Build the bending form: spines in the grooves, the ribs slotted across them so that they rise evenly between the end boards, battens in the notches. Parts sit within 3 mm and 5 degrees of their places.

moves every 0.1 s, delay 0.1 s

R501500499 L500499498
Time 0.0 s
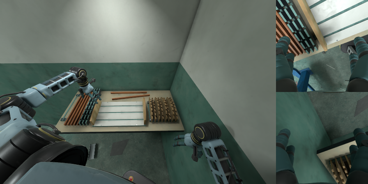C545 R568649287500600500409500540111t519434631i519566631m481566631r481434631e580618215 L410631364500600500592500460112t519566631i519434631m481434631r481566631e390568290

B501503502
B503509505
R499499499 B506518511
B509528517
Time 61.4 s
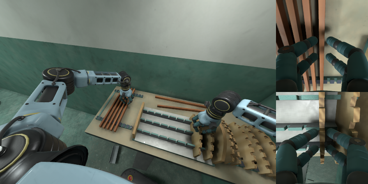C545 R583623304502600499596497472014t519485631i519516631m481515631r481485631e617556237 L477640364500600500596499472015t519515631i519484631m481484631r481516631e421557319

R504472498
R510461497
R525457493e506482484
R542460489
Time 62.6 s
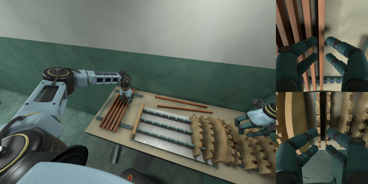C545 R626609294500600499596499472014t519485631i519516631m481515631r481485631e623552218 L477640364500600500596499472015t519515631i519484631m481484631r481516631e421558319

R570517482501500500500
R569517482
R564516484
R557514486
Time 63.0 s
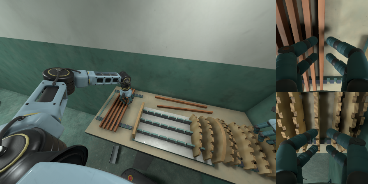C545 R652616288499600500596501472014t519485631i519516631m481515631r481485631e623555217 L477641365500600500596500472015t519515631i519484631m481484631r481516631e421558319

R544511489
R531507492
R517504495
hold
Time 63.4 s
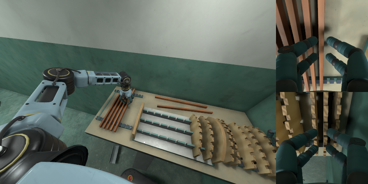C545 R663618285499600500596501472014t519485631i519516631m481515631r481485631e622556220 L477641364500600500596500472015t519515631i519484631m481484631r481516631e421558319

R502500499
hold
hold
hold
R498507500
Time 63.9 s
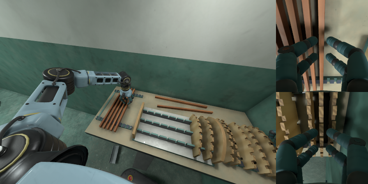C545 R665619285500600500596500472014t519485631i519516631m481515631r481485631e622556221 L477641364500600500596500472015t519515631i519484631m481484631r481516631e421558319

R498515500
R498521500e499504508
R498520499t500504501i500494500m500495500r500505500
R499515499
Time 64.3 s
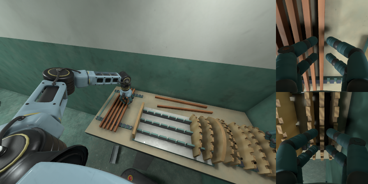C545 R665624285500600500596500472013t519486631i519515631m481515631r481485631e622557222 L477641364500600500596500472015t519515631i519484631m481484631r481516631e421558319

R499509499t500504500m500495500r500505500
Rt500506500i500494500m500494500r500505500
Rt500502499i500497499m500498499r500502499
Rt500510495i500484492m500485493r500515493
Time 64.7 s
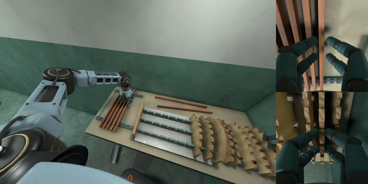C545 R665627285500600500596500472005t519489632i519511632m481511632r481489632e622558223 L477641364500600500596500472015t519515631i519484631m481484631r481516631e421558319

R499498499t500518490i500472483m500473484r500527484
R499493499t500523486i500465476m500466477r500534477
R499484499i500466477r500533478
R498471499
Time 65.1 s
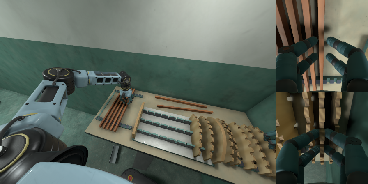C545 R664625285500600500596500472002t519491630i519509631m481509631r481491630e622557222 L477641364500600500596500472015t519515631i519484631m481484631r481516631e421558319

R496458499t500521488
R490446501
R483439503
R471438506
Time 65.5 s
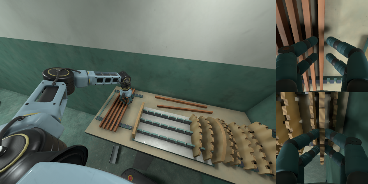C545 R663613286500600500596500472002t519491630i519510631m481509631r481491630e622554220 L477641364500600500596500472015t519515631i519484631m481484631r481516631e421558319

R461442508
R450449511e499482496
R443458512499500500500e499484501
R437467514
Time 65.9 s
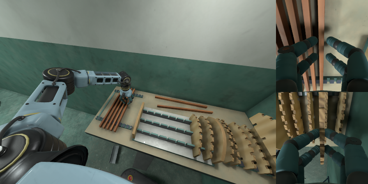C545 R651595289501600501596499472002t519491630i519510631m481509631r481491630e622549217 L477640364500600500596500472015t519515631i519484631m481484631r481516631e421558319

R433474514
R431480515
R429484516
R428489516
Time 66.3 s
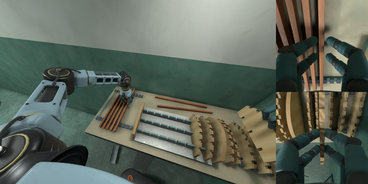C545 R627586294502600500596498472002t519491630i519510631m481509631r481491630e622545219 L477641364500600500596500472015t519515631i519484631m481484631r481516631e421558319

R428492516e494492523
R428495516
R428496516500500500500
R428500516
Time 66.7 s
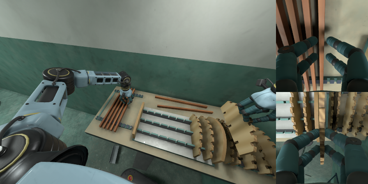C545 R605584300502600500596498472002t519491630i519510631m481509631r481491630e620542226 L477640364500600500596500472015t519515631i519484631m481484631r481516631e421558319

R428505515
R430514515e484497538
R434523514e483500537
R444537512
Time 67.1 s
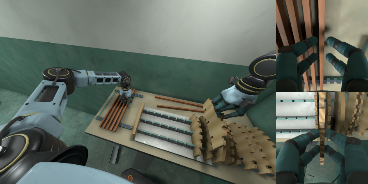C545 R585586304503600500596497472002t519491630i519510631m481509631r481491630e617541234 L477640364500600500596500472015t519515631i519484631m481484631r481516631e421558319

R456549508500500501500
R472555505
R485554501
R494544499
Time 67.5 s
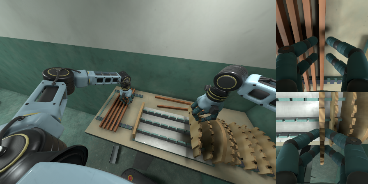C545 R572601307502600499596497472002t519491630i519510631m481509631r481491630e613545243 L477641364500600500596499472015t519515631i519484631m481484631r481516631e422557319

R498532498
R499519498
Rt500520489i500466476m500467477
hold
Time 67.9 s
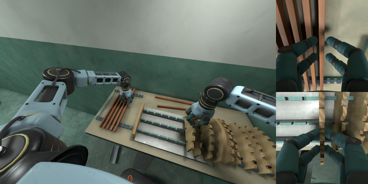C545 R571612307502600499596498472002t519491630i519510631m481509631r481491630e613550244 L477640364500600500596499472015t519515631i519484631m481484631r481516631e421558319

R500500499
hold
hold
R501505499
R501511498499500499500
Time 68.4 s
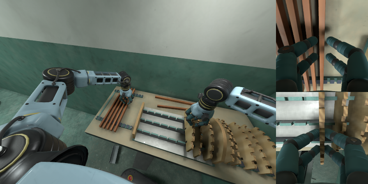C545 R571612307502600499596498472002t519491630i519509631m481509631r481491630e613551244 L477640364500600500596499472015t519515631i519484631m481484631r481516631e421558319

R501516498e497503505
R501518498
R500517499
R500515499
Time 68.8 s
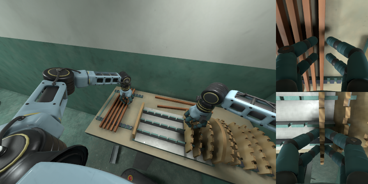C545 R571618307503600498596497472002t519491630i519509631m481509631r481491630e612552245 L477641364500600500596499472015t519515631i519484631m481484631r481516631e422558319

R500514498
R500513498
R500512499
R500510499
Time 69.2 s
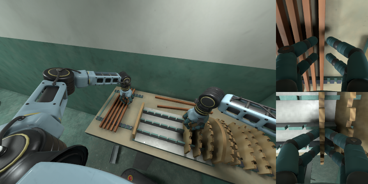C545 R571623307503600498596497472002t519491630i519509631m481509631r481491630e612554245 L477641364500600500596499472015t519515631i519484631m481484631r481516631e422558319

R500507499
hold
hold
hold
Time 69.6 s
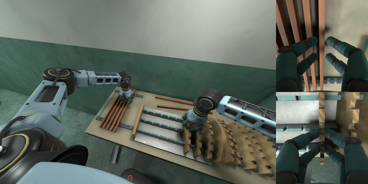C545 R571625307503600498596497472002t519491630i519509631m481509631r481491630e612556246 L477641364500600500596499472015t519515631i519484631m481484631r481516631e422558319

Rt500510495i500481490m500481490r500518491
Rt500500501i500499500m500500501r500500501
Rt500498500i500502500m500502500r500498500
Rt500496500i500504500m500504500r500496500
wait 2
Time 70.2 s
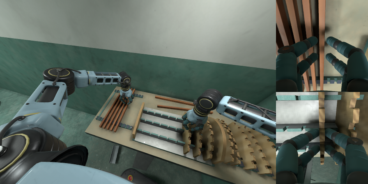C545 R571625307503600498596497472009t519488630i519513631m481513631r481488631e612556246 L477641364500600500596499472015t519515631i519484631m481484631r481516631e422558319

Ri500502500m500502500r500498500
Rt500499500i500502500
R500496498
R500490499t500499501m500501500r500499500
R503480498
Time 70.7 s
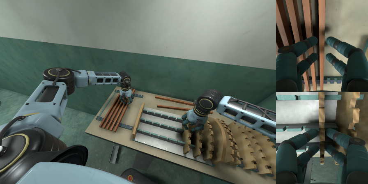C545 R571624307503600498596497472013t519485631i519515631m481515631r481485631e612555246 L477641364500600500596499472015t519515631i519484631m481484631r481516631e422558319

R508468498
R520461495
R536460492
R551466488501500501500e516488468
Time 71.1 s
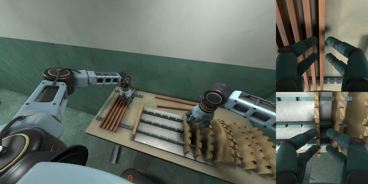C545 R575615307503600499596497472014t519485631i519515631m481515631r481485631e614552243 L477641364500600500596499472015t519515631i519484631m481484631r481516631e422558319

R562474486e516492465
R567483485e514494465
R569490485500500501500
R569499485
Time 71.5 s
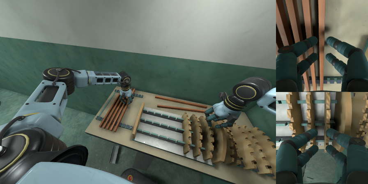C545 R594606303501600500596499472014t519485631i519515631m481515631r481485631e619549232 L477641364500600500596499472015t519515631i519484631m481484631r481516631e421557319

R568509485
R560521486500500500500
R547532489
R531535492
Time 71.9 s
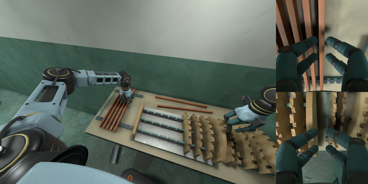C545 R617611299500600499596500472014t519485631i519515631m481515631r481485631e622551222 L477640364500600500596499472015t519515631i519484631m481484631r481516631e421557319

R517532496
R507523498
hold
hold
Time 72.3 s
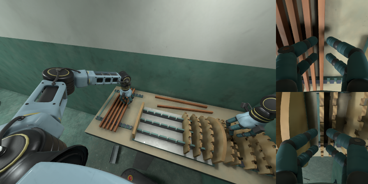C545 R622619298500600499596500472014t519485631i519515631m481515631r481485631e622554222 L477640364500600500596500472015t519515631i519484631m481484631r481516631e421557319

hold
hold
R499508499501501500500
R499516499e500501502
R499521498
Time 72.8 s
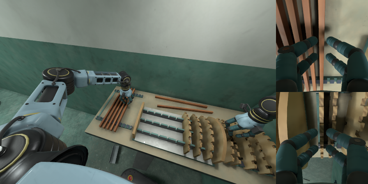C545 R622621298500600500596500472014t519485631i519515631m481515631r481485631e622555222 L477640364500600500596500472015t519515631i519484631m481484631r481516631e421557319

R499520498t500506500i500495500m500495500r500505500
R499515499
R499510499t500506500i500495500m500495500
Rt500502500i500495500r500505500
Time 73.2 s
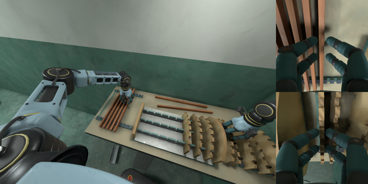C545 R622627298500600500596500471007t519489632i519513631m481513631r481488631e622556222 L477640364500600500596500472015t519515631i519484631m481484631r481516631e421557319

Rt500501499i500500499m500500499r500505500
R500500499t500507497i500492496m500492496r500507497
R500498499t500516492i500479489m500478489r500519489
R500492499t500522488i500467480m500467480r500530480
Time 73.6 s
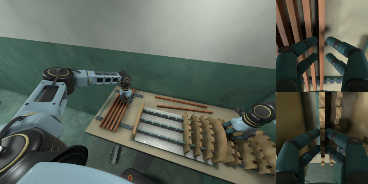C545 R622628298500600500596500471005t519491631i519512631m481512631r481491631e622556223 L477640364500600500596499472015t519515631i519484631m481484631r481516631e421557319

R500484499t500523486i500465477m500465477r500532478
R499470499m500466478r500531479
R499458499
R499444499t500522487
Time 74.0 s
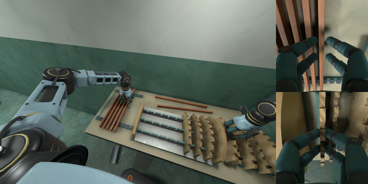C545 R621622298500600500596500472002t519492630i519510631m481510631r481492630e622555222 L477640364500600500596500472015t519515631i519484631m481484631r481516631e421557319

R498435499
R493429500
R486428502e497478506
R474433505e495477513
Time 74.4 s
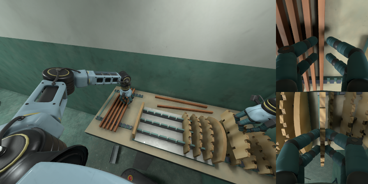C545 R621602298500600501596500471002t519492630i519510631m481510631r481492630e622550220 L477640364500600500596500472015t519515631i519484631m481484631r481516631e421557319

R461442508e493477518
R447456510e491480524
R437471512
R431486513
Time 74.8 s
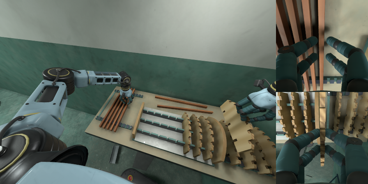C545 R608585301501600500596500471002t519492630i519510631m481510631r481492630e620543225 L477641364500600500596500472015t519515631i519484631m481484631r481516631e421558319

R429497514500500500500
R429507513
R429514513500500500500e481495538
R431521513500500500500
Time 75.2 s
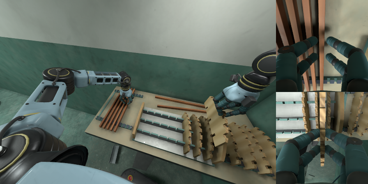C545 R585584305501600500596499471002t519492630i519510631m481510631r481492630e617540234 L477641364500600500596500472015t519515631i519484631m481484631r481516631e421558319

R435529512
R443540510500500500500
R453550508
R469554505
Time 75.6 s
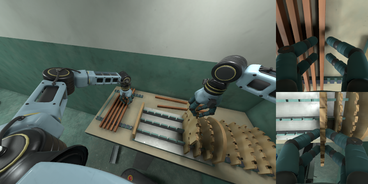C545 R563596310502600499596497471002t519492630i519510631m481510631r481492630e609542249 L477641364500600500596499472015t519515631i519484631m481484631r481516631e422558319

R483554502
R493544500
R498533499
R500519498t500522488r500532478
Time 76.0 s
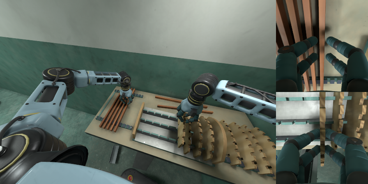C545 R559610311502600499596498471002t519492630i519510631m481510631r481492630e607548252 L477641364500600500596499472015t519515631i519484631m481484631r481516631e421558319

R500509498
Re499498501
hold
hold
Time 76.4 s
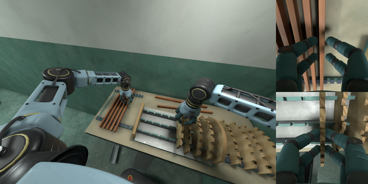C545 R559614311502600500596498471002t519492630i519510631m481510631r481492630e607550252 L477641364500600500596499472015t519515631i519484631m481484631r481516631e421558319

hold
hold
R500506498500499499500
R500513498500498499500
R500518498
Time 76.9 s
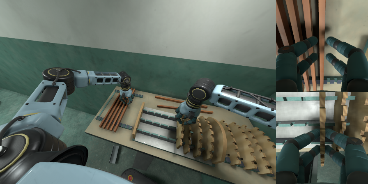C545 R559614311502600500596498472002t519492630i519510631m481510631r481492630e607549252 L477641364500600500596499472015t519515631i519484631m481484631r481516631e421558319

R500519498
R500517498
R500515498
R500514499
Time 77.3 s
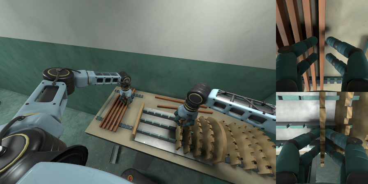C545 R559620310503600499596497473002t519492630i519510631m481510631r481492630e606552253 L477641364500600500596499472015t519515631i519484631m481484631r481516631e421558319

R500513499
R500512499
R501510498
R501507498
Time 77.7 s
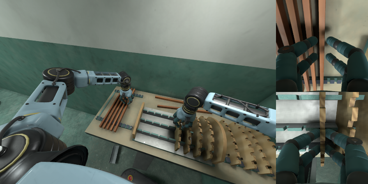C545 R559625310503600499596497473002t519492630i519510631m481510631r481492630e606555253 L477641364500600500596499472015t519515631i519484631m481484631r481516631e421558319

hold
hold
hold
Rt500516492i500473484m500474485r500525484
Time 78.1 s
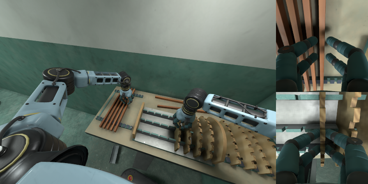C545 R559626311503600500596497473003t519491631i519511631m481510631r481491630e606555253 L477641364500600500596499472015t519515631i519484631m481484631r481516631e422558319

Rt500506498i500490496m500490496r500509496
Rt500499500i500501500m500501500r500499500
Rt500497500i500503500m500503500r500497500
R500502499t500496500i500504500m500504500r500496500
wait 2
Rt500498500r500498500
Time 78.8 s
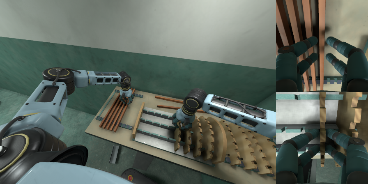C545 R559627310503600500596497473012t519487631i519515631m481515631r481487631e606555253 L477641364500600500596499472015t519515631i519484631m481484631r481516631e422558319

R500498498t500498500r500498500
R500493498t500498500
R501485498
R504473498
R510463497e507482491
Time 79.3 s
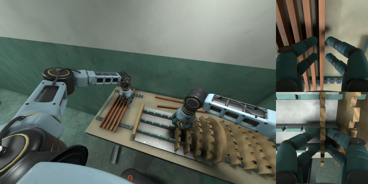C545 R559624310503600500596497473014t519485631i519515631m481515631r481485631e607554253 L477641364500600500596499472015t519515631i519484631m481484631r481516631e422558319

R525459493
R541460489
R555468486
R563478483
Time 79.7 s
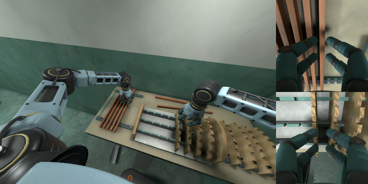C545 R568612308503600500596498473014t519485631i519515631m481515631r481485631e613548245 L477641364501600499596499472015t519515631i519484631m481484631r481516631e422558319

R568488483500500501500
R569495482e519500459
R570499482
R569501482
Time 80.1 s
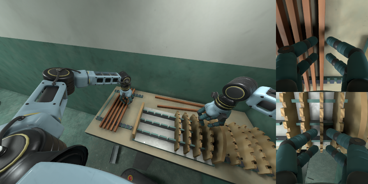C545 R589608304501600500596499473014t519485631i519515631m481515631r481485631e619548231 L477641364500600500596499472015t519515631i519484631m481484631r481516631e421558319

R569501483500501500500
R570502483
R570503482
R569504482
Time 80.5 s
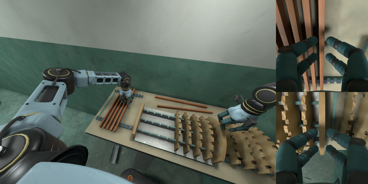C545 R612608299500600500596500472014t519485631i519515631m481515631r481485631e622550221 L477641364500600500596499472015t519515631i519484631m481484631r481516631e421558319

R568509482500500500500e502502486
R565515483
R555523486
R543530489
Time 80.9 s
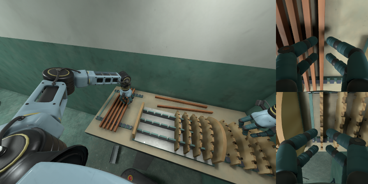C545 R634611294499600500596501472014t519485631i519515631m481515631r481485631e623551217 L477640364500600500596500472015t519515631i519484631m481484631r481516631e421557319

R527531493
R514526496
R505516498
R500508499
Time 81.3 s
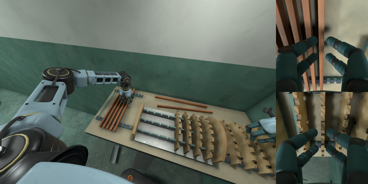C545 R643620291500600500596500472014t519485631i519515631m481515631r481485631e623553218 L477640364500600500596500472015t519515631i519484631m481484631r481516631e421557319

hold
hold
hold
hold
